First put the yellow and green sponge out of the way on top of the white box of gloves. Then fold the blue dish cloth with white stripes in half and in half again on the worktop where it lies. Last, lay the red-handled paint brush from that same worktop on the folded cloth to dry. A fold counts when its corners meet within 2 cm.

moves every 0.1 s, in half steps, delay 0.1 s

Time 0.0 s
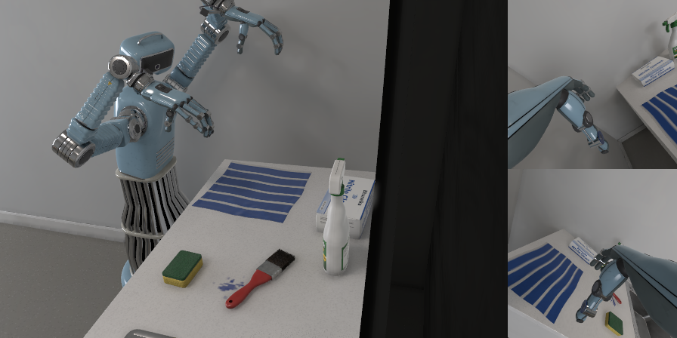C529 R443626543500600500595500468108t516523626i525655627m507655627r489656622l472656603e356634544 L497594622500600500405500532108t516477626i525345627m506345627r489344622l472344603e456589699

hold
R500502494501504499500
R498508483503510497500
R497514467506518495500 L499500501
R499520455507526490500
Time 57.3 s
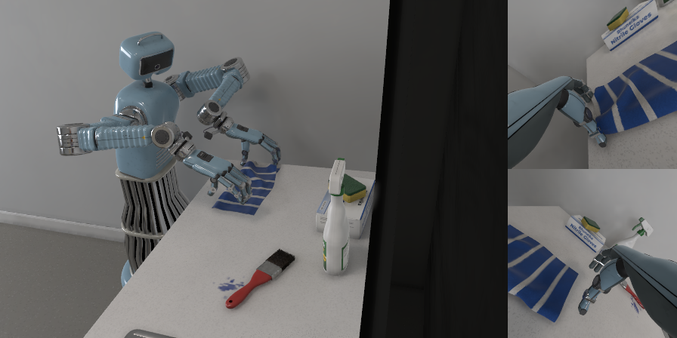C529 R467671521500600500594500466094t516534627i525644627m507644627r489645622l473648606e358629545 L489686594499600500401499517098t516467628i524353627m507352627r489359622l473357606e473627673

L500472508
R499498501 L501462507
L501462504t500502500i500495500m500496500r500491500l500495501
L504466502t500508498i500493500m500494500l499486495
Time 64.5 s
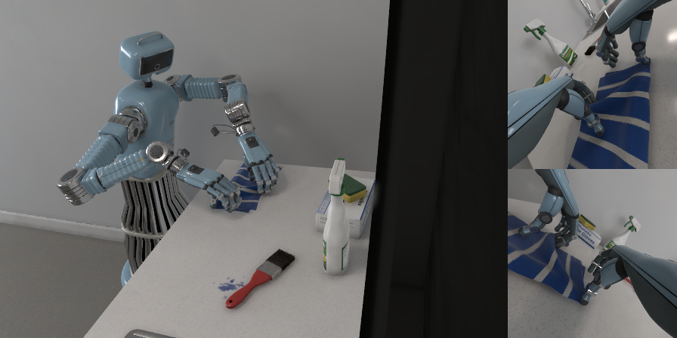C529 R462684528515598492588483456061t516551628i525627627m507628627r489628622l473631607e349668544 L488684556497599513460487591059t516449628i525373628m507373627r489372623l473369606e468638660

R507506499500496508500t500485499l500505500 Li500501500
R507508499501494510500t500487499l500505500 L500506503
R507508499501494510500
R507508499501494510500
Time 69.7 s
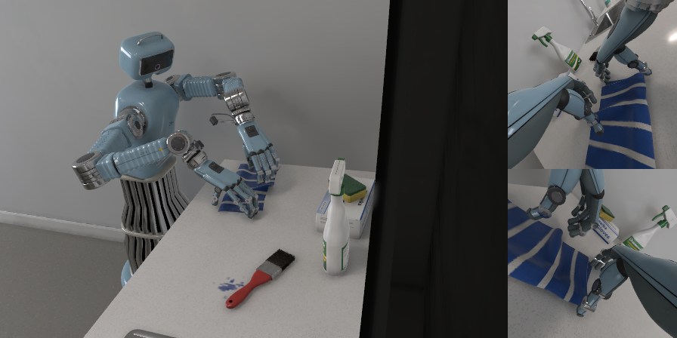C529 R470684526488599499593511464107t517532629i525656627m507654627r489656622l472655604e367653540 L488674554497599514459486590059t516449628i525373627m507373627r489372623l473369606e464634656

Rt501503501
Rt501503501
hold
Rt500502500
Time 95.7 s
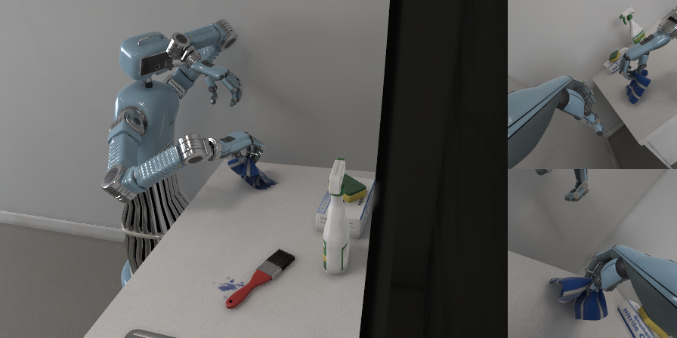C529 R482664561524595522570468564000t515576627i526590628m508592628r489591622l472593606e385667541 L462634616500600499409500541059t516449628i525373627m507373627r489372623l473369606e463596699

R499500501
hold
hold
hold
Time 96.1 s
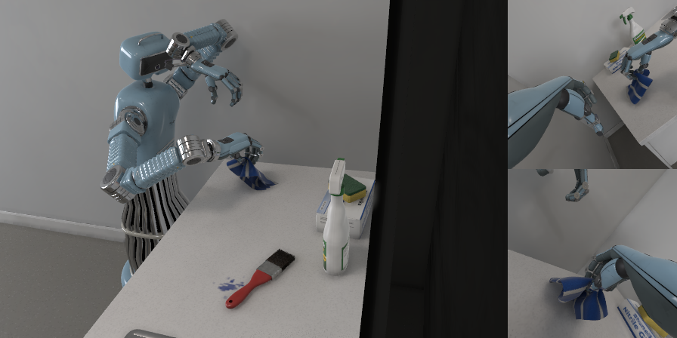C529 R482664561524595522570468564000t515576627i526590628m508592628r489591622l472593606e384667541 L463634616500600500409500541059t516449628i525373627m507373627r489372623l473369606e463596699

R490508490501498499500e492500500
R479516478503494497500
R471520469504492496500
R470522468506492495500
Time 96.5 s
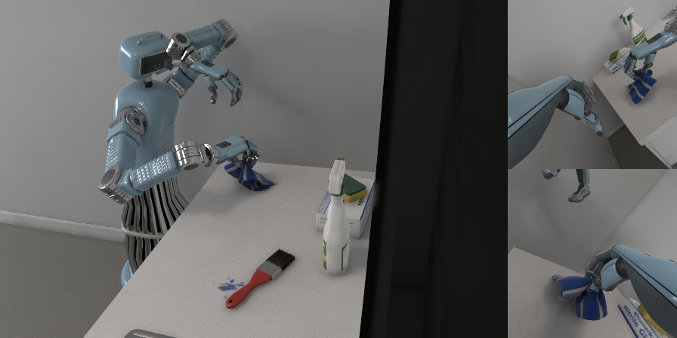C529 R479667558525594524568466565000t515576627i526590628m508592628r489591622l472593606e383668541 L462634616500600499409500541059t516449628i525373627m507373627r489372623l473369606e463595699

R470522465504492496500 L501500501
R469518464504490496500
R469516461504488496500
R470514462504488499500
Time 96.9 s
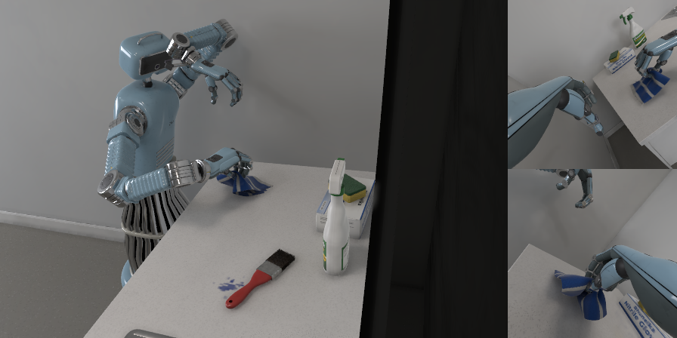C529 R472671550527592529561460568000t515576627i526590628m508592628r489591622l472593606e381671542 L463634616500600499409500541059t516449628i525373627m507373627r489372623l473369606e463595699

R474510467503488500500
R480508473501490499500
R489504486
R496500496
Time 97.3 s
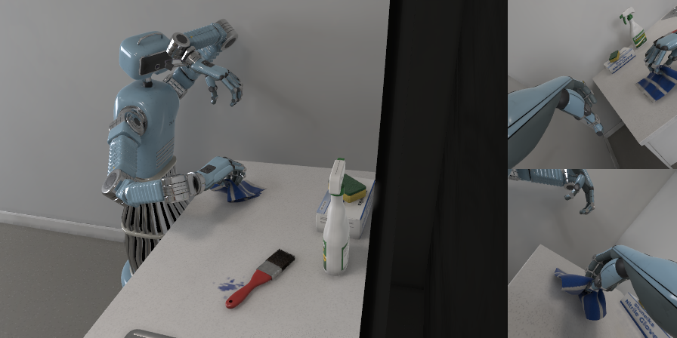C529 R467673543526590534555457571000t515576627i526590628m508592628r489591622l472593606e384671542 L463634616500600499409500541059t516449628i525373627m507373627r489372623l473369606e463595699

hold
hold
hold
R497514491501500499500
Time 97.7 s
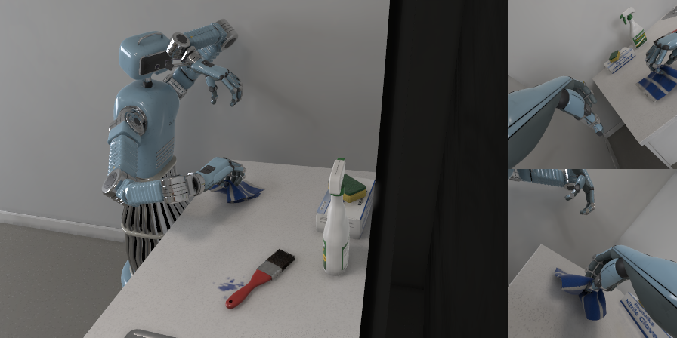C529 R467673543526591533556458572000t515576627i526590628m508592628r489591622l472593606e384671542 L463634616500600500409500541059t516449628i525373627m507373627r489372623l473369606e463595699

R493528481503502497500
R489534474503502497500
R488534470503502497500
R491526464501502499500
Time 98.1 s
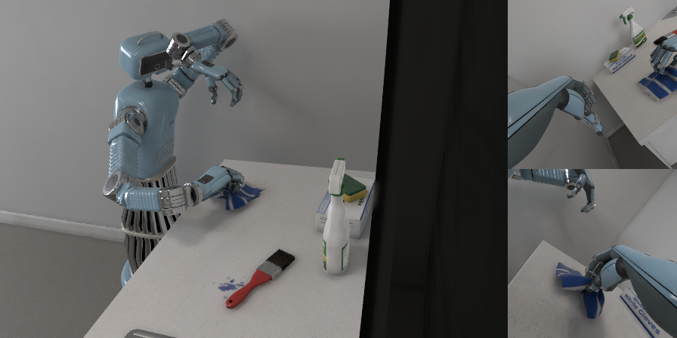C529 R466679539528589535555455570000t515576627i526590628m508592628r489591622l472593606e384673542 L463634616500600500409500541059t516449628i525373627m507373627r489372623l473369606e463595699

R491518459500504500500
R491510462
R493506466
R495502480
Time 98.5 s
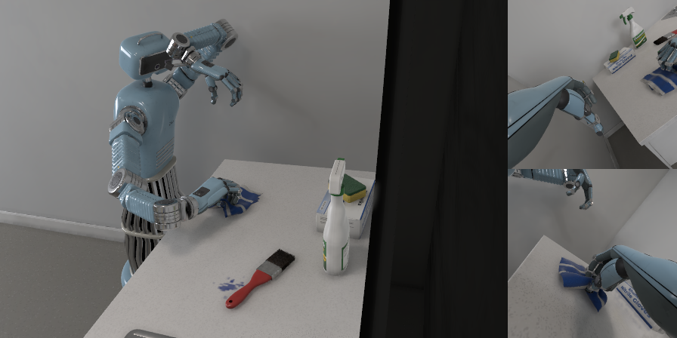C529 R464683530529589535557454569000t515576627i526590628m508592628r489591622l472593606e388671543 L463634616500600499409500541059t516449628i525373627m507373627r489372623l473369606e463595699

hold
hold
hold
hold
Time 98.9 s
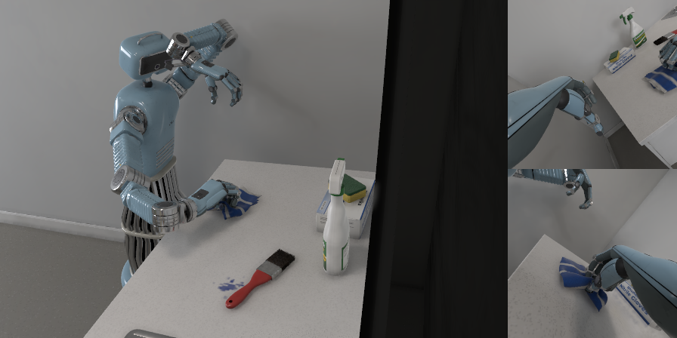C529 R463683528529589535557455569000t515576627i526590628m508592628r489591622l472593606e391668543 L463634616500600500409500541059t516449628i525373627m507373627r489372623l473369606e463595699

hold
hold
hold
Rt502516494
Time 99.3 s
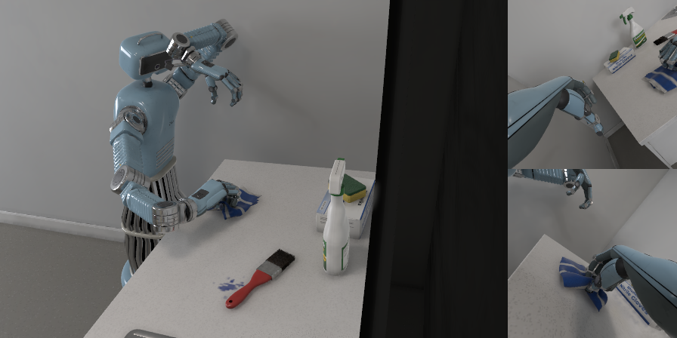C529 R463683528529589535557455569000t515576627i526590628m508592628r489591622l472593606e391668543 L463634616500600500409500541059t516449628i525373627m507373627r489372623l473369606e463595699

Rt502513496i498495498m499497498r500503500l500503500
Rt501503498i499506499m499506499r500510500l499510501
Rt501496499i499515499m499513499r500511500l500514501
Rt501492500i500515500m499513500r500511500
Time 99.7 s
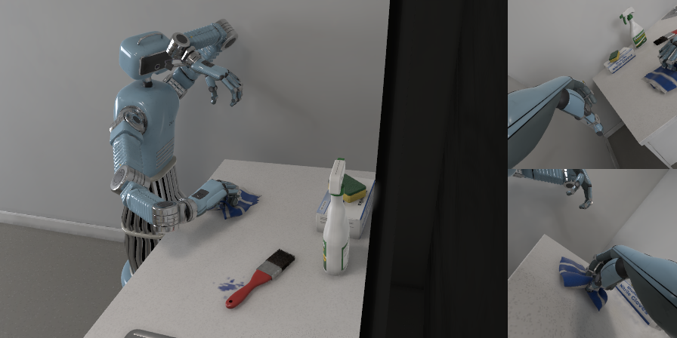C529 R463683528529589535557455569001t516578626i525594627m507596627r489596622l472599607e391668543 L463634616500600500409500541059t516449628i525373627m507373627r489372623l473369606e463595699

Ri499513500m499511500r500509500l501509499
Rt500496501i500505500m500504500
Ri500501500
Ri500499500
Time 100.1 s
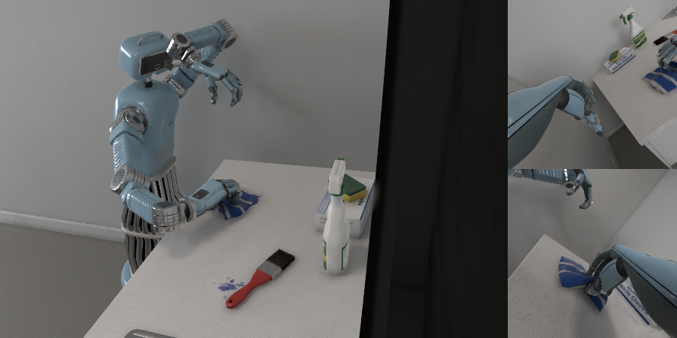C529 R463683528529589535557455569022t516570627i525608627m506608627r489607622l473610606e391668543 L463634616500600500409500541059t516449628i525373627m507373627r489372623l473369606e463595699

hold
hold
hold
hold
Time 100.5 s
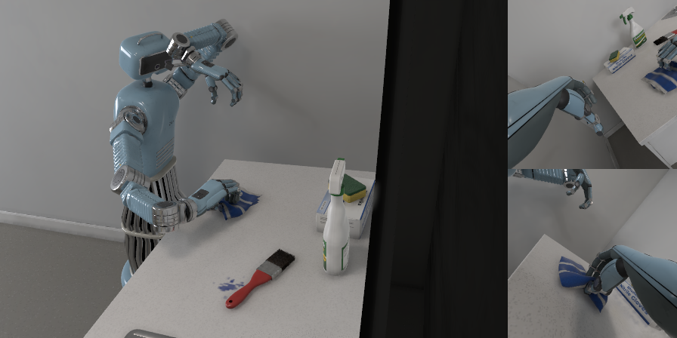C529 R463683528529589535557455569021t516570627i525608627m507608627r489607622l473610606e391668543 L463634616500600500409500541059t516449628i525373627m507373627r489372623l473369606e463595699

hold
hold
hold
Rt500508500i500495500m500495500r500495500l500495500
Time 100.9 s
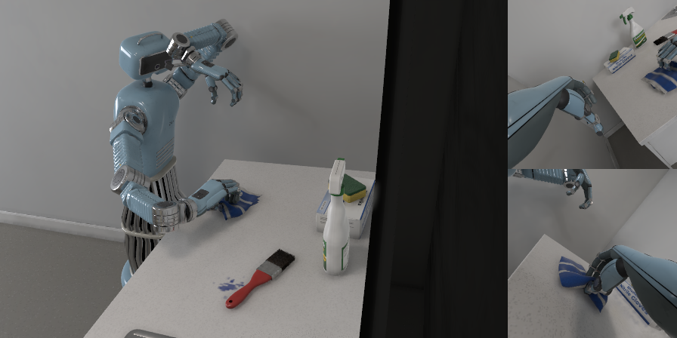C529 R463683528529589535557455569021t516570627i525608627m507608627r489607622l473610606e391668543 L463634616500600500409500541059t516449628i525373627m507373627r489372623l473369606e463595699

Rt500509500
Ri500495500m500495500r500495500l500495500
Rt500500499i500495500m500495500r500495500l500495500
Rt500507498i500495500m500495500r500495500l500495500
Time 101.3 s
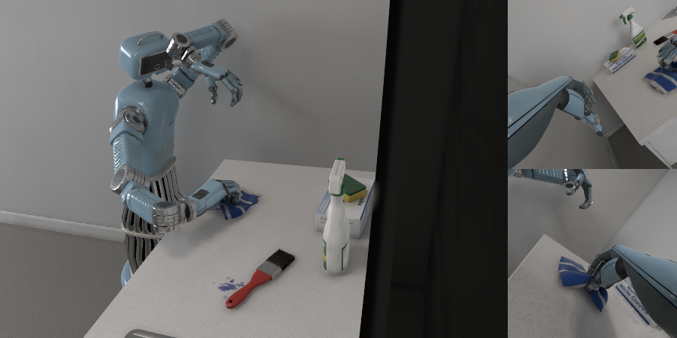C529 R463683528529589535557455569008t516578627i525602627m507602627r489602622l473605606e391668543 L463634616500600500409500541059t516449628i525373627m507373627r489372623l473369606e463595699

Rt500506498i500495500m500495500r500495500l500495500
Rt500497500i500495500m500495500r500495500l500495500
Rt500499500i500495500m500495500r500495500l500495500
Ri500494500m500494500r500495500l500495500
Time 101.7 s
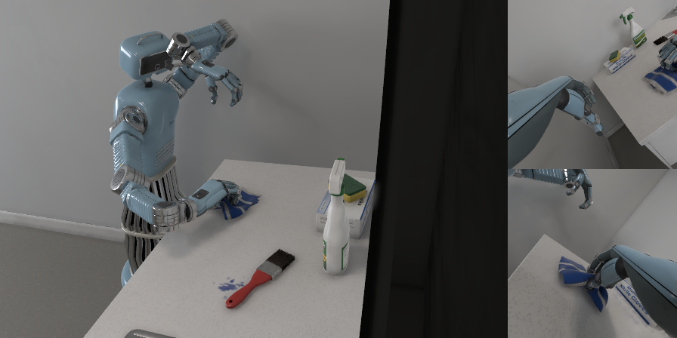C529 R463683528529589535557455569001t516579626i525597628m507597628r489596622l472599606e391668543 L463634616500600500409500541059t516449628i525373627m507373627r489372623l473369606e463595699

Rt500492502i500495500m500494500r500495500l500495500
Rt500493501i500497499m500499499
Rt501501497i499496498m499497498
Rt501510495i498494498m499497498
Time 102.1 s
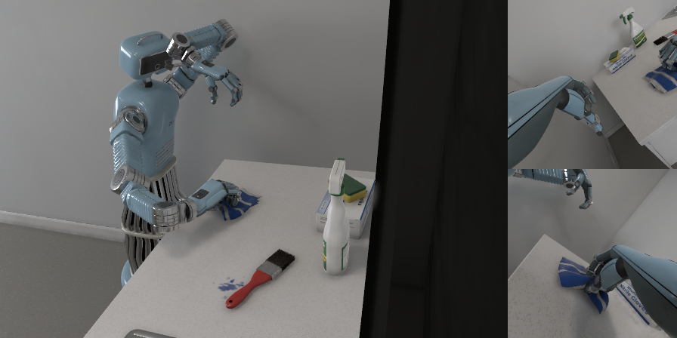C529 R463683528529589535557455569003t516572627i525592627m507592627r489590622l472593606e391668543 L463634616500600500409500541059t516449628i525373627m507373627r489372623l473369606e463595699

Rt501513494i498493497m500495498
Rt501510496m500496499
hold
hold
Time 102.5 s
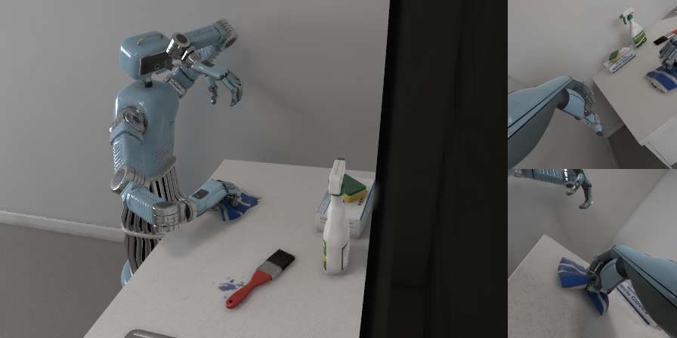C529 R463683528529589535557455569000t516576625i525591626m507592627r489590622l472593606e391668543 L463634616500600500409500541059t516449628i525373627m507373627r489372623l473369606e463595699

Ri498493498
hold
hold
hold
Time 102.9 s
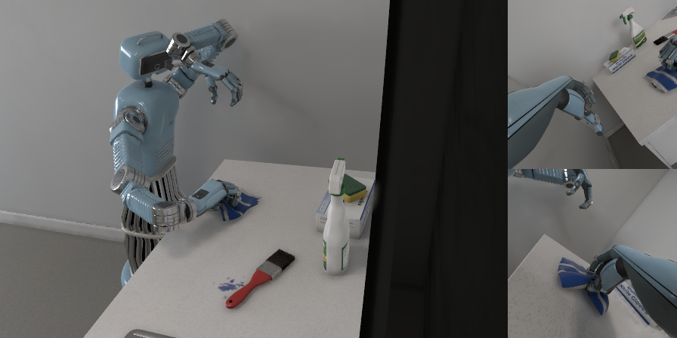C529 R463683528529589535557455569000t516576625i524591627m506592627r489590622l472593606e391668543 L463634616500600500409500541059t516449628i525373627m507373627r489372623l473369606e463595699

hold
Rm500506500r500506500l499507501
Rm499507502r500508503
Rm499509503r500508503l500508501
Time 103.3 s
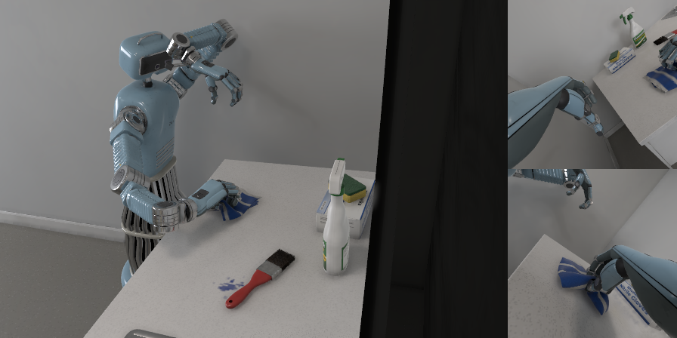C529 R463683528529589535557455569000t516577625i524591627m506594627r489593623l472596607e391668543 L463634616500600500409500541059t516449628i525373627m507373627r489372623l473369606e463595699

Rm500509503r500509502l500508501
Rm500508502r500509502l500508501
Rm500508501r500509502l500508500
Rm500507500r500509502l501508500
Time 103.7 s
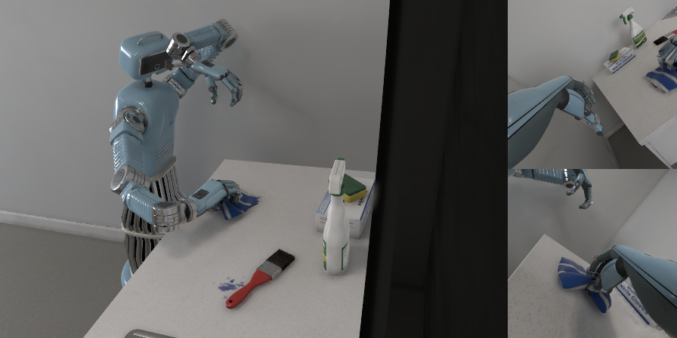C529 R463683528529589535557455569004t516577625i524591627m506605630r489605626l471606608e391668543 L463634616500600500409500541059t516449628i525373627m507373627r489372623l473369606e463595699

Rm500507500r500508501l501508499
Rm500507500r500507500l501508499
Rm500507500r500507499l501508499
Rm500507500r500506499l502508499
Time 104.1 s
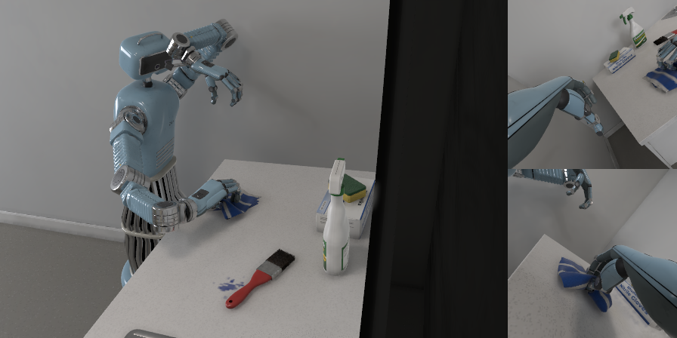C529 R463683528529589535557455569008t516578624i524592627m506614630r489614627l472616607e391668543 L463634616500600500409500541059t516449628i525373627m507373627r489372623l473369606e463595699

Rm500507499r500506499l501508498
R501496501m500507499r500506499l500507499
R504484507497502503500m501506499r500506499l500506499
R507470513493504507500m501507499r500506498
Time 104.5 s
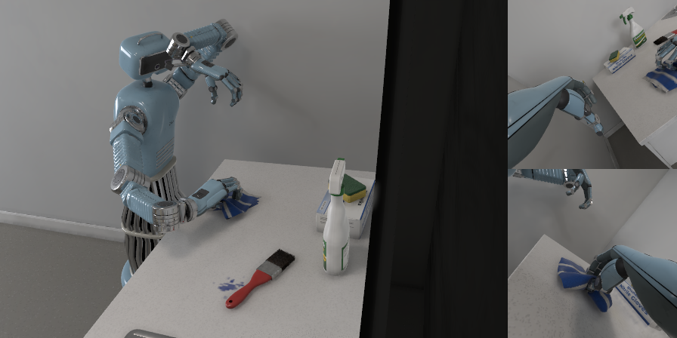C529 R464682529529589535557455569012t516578624i524592627m506623630r489622626l473626606e391668543 L463634616500600500409500541059t516449628i525373627m507373627r489372623l473369606e463595699

R509460519491504508500m500507499r500506498l500503500e476486492
R512456522491506508500m500507498r500506498l500503500e478480491
R513456523490506510500m500506498r500507498
R515454524488506508500r500506498l500503500
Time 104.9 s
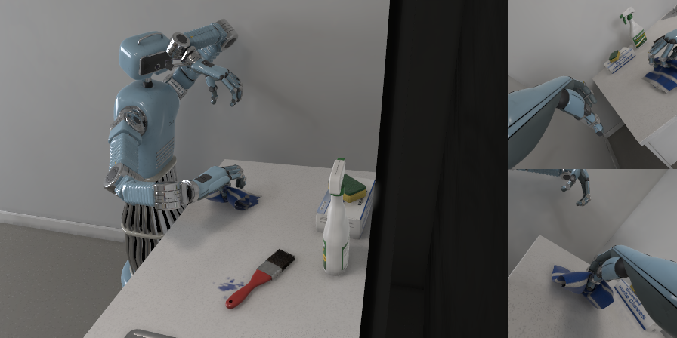C529 R466674532524593527562464569015t515580623i525592628m506631628r489629624l474630606e387666541 L463634616500600500409500541059t516449628i525373627m507373627r489372623l473369606e463595699

R516454526488506508500
R519456529491504508500l499502500
R520456530491504508500l499502500
R523456533491506508500l499502500
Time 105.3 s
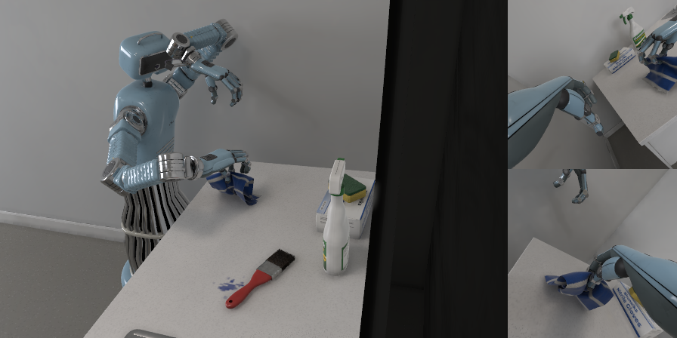C529 R469665538517597519567474570017t515580623i525593628m507634627r489634622l473633606e386660541 L463634616500600500409500541059t516449628i525373627m507373627r489372623l473369606e463595699

R523458533490506510500l500502500
R523458533490506510500l500502500
R524458535491508508500l500502500
R523458533491506508500l500502500
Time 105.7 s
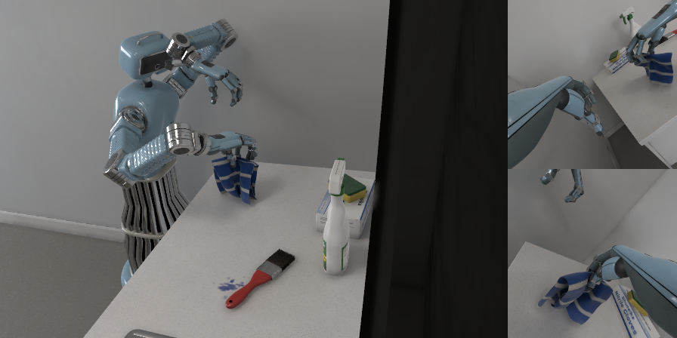C529 R474656544510599510572485568017t515580623i525593628m507634627r489634622l472635606e389654541 L463634616500600500409500541059t516449628i525373627m507373627r489372623l473369606e463595699

R519464529491504508500
R515472524494504505500
R508484514
hold
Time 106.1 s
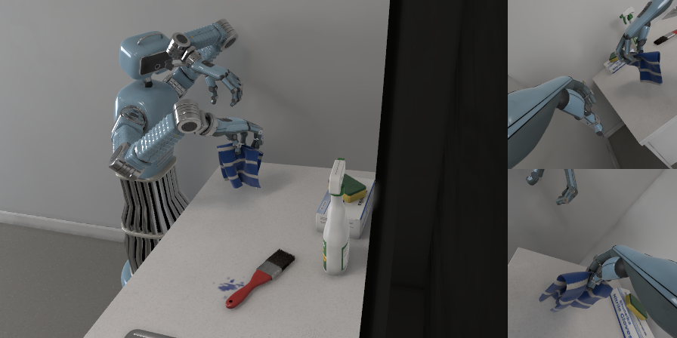C529 R478649550505600505575493566017t515580623i525593628m507634627r489634622l472637606e394649542 L463634616500600500409500541059t516449628i525373627m507373627r489372623l473369606e463595699

R500500500500500500500
hold
hold
hold
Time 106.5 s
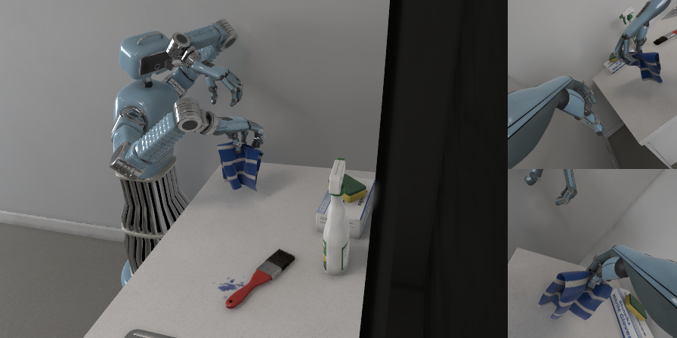C529 R478649550505600505575493566017t515580623i525593628m507634627r489634622l472637606e395648542 L463634616500600500409500541059t516449628i525373627m507373627r489372623l473369606e463595699

hold
hold
hold
hold
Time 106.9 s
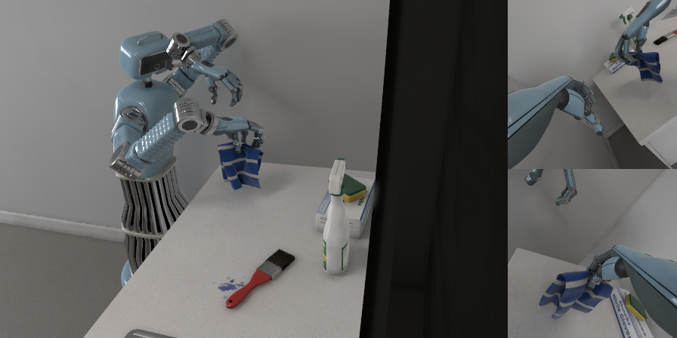C529 R478649550505600505575493566017t515580623i525593628m507634627r489634622l472637606e395648542 L463634616500600500409500541059t516449628i525373627m507373627r489372623l473369606e463595699

hold
hold
hold
hold
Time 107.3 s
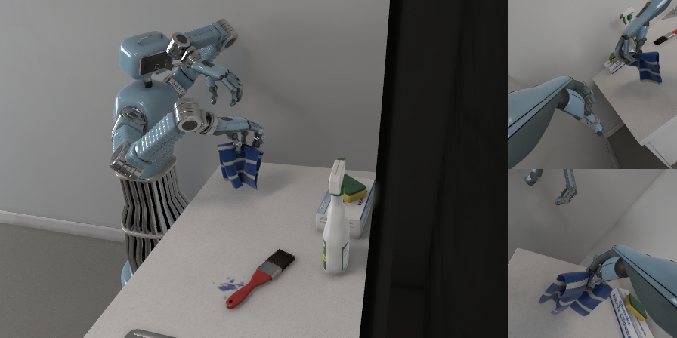C529 R478649550505600505575493566017t515580623i525593628m507634627r489634622l472637606e395648542 L463634616500600500409500541059t516449628i525373627m507373627r489372623l473369606e463595699

hold
hold
hold
hold
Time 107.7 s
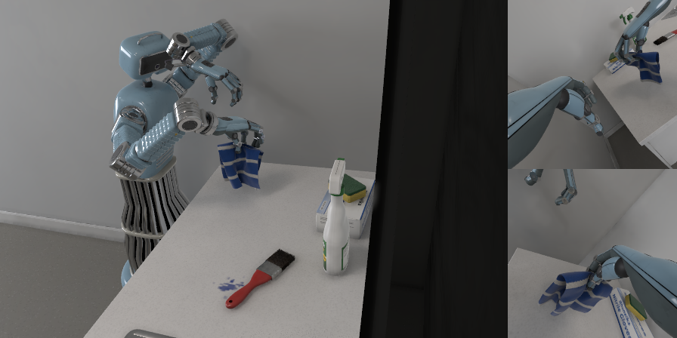C529 R478649550505600505575493566017t515580623i525593628m507634627r489634622l472637606e395648542 L463634616500600500409500541059t516449628i525373627m507373627r489372623l473369606e463595699

hold
hold
hold
hold
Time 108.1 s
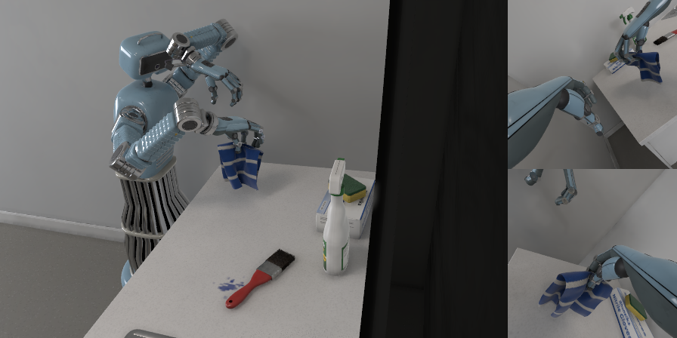C529 R478649550505600505575493566017t515580623i525593628m507634627r489634622l472637606e395648542 L463634616500600500409500541059t516449628i525373627m507373627r489372623l473369606e463595699

hold
hold
hold
hold
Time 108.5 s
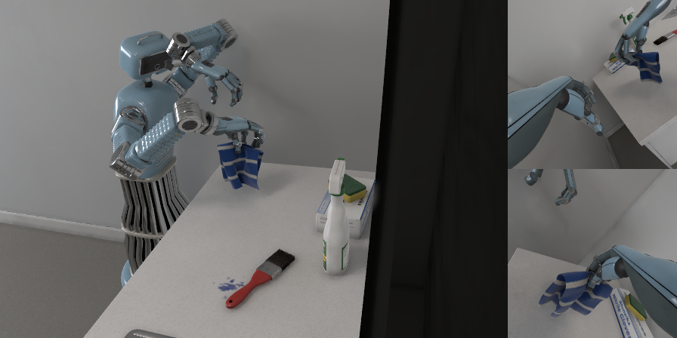C529 R478649550505600505575493566017t515580623i525593628m507634627r489634622l472637606e395648542 L463634616500600500409500541059t516449628i525373627m507373627r489372623l473369606e463595699

hold
hold
hold
R496500481
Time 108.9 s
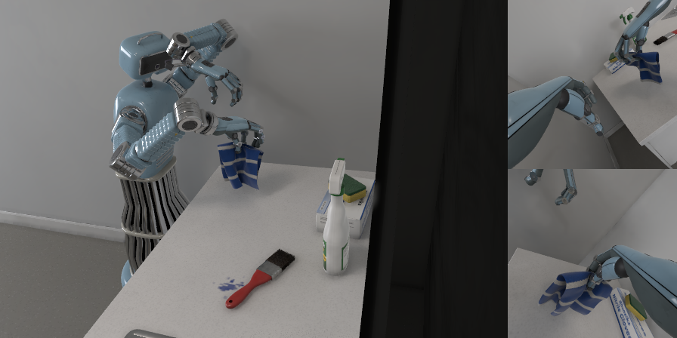C529 R478649550505600505575493566017t515580623i525593628m507634627r489634622l472637606e395648542 L463634616500600500409500541059t516449628i525373627m507373627r489372623l473369606e463595699

R493502463500502500500
R492504447
R490506440
R490506440499502501500
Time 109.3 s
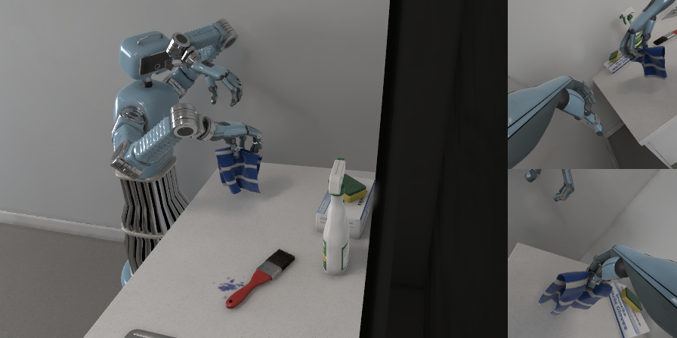C529 R477650541505600505576492565017t515580623i525593628m507634627r489634622l472637606e396647542 L463634616500600499409500541059t516449628i525373627m507373627r489372623l473369606e463595699

R490504440
R492504439497502500500
R490506440499504499500
R493510449497504500500
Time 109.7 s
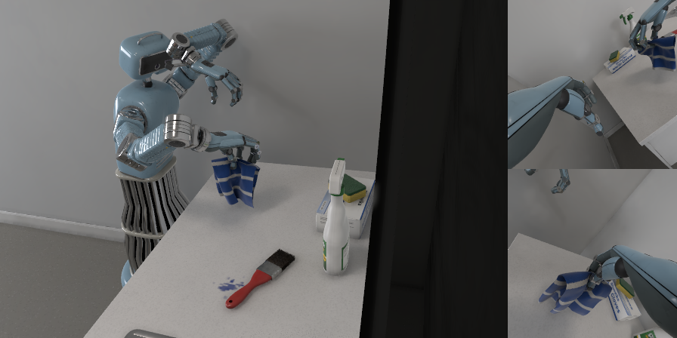C529 R475651528506600505576492564017t515580623i525593628m507634627r489634622l472637606e401642544 L463634616500600499409500541059t516449628i525373627m507373627r489372623l473369606e463595699

R495516463
R502522493494500503500
R506526521493500501500
R507524537493502501500
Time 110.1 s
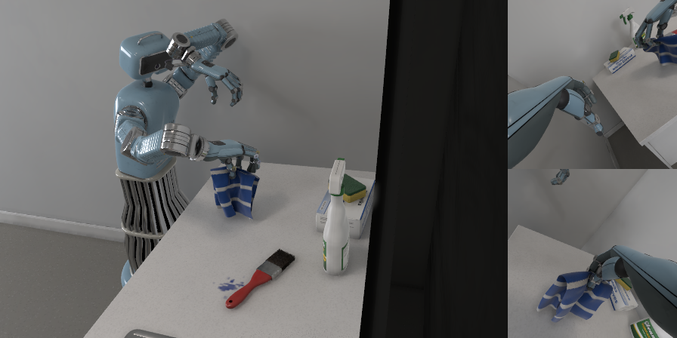C529 R475655523505600503577495563017t515580623i525593628m507634627r489634622l472637606e404639546 L463634616500600500409500541059t516449628i525373627m507373627r489372623l473369606e463595699

R509520544493500501500e457538483
R513516551493500501500
R513514554496500501500
R511514553496500501500
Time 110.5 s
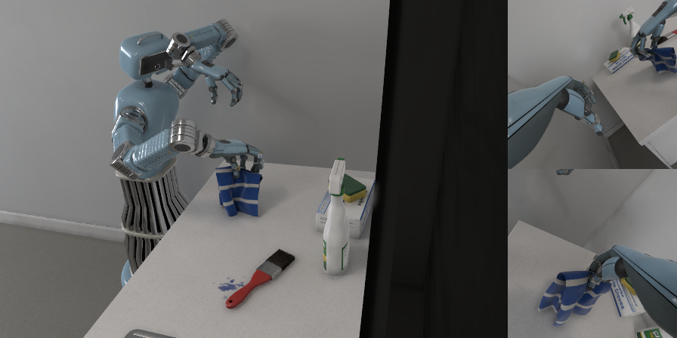C529 R477660532504600497578499563017t515580623i525593628m507634627r489634622l472637606e395648542 L463634616500600500409500541059t516449628i525373627m507373627r489372623l473369606e463595699

R511514553496500501500
R511514553496500498500
R511512553496500498500
R511512547496500501500
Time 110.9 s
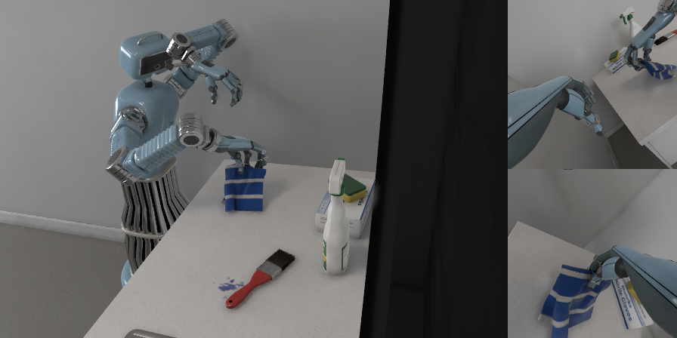C529 R479663543503600493578502563017t515580623i525593628m507634627r489634622l472637606e391652541 L463634616500600500409500541059t516449628i525373627m507373627r489372623l473369606e463595699

R509510538
R505506523499498499500
R500500508
R499498501500500500500
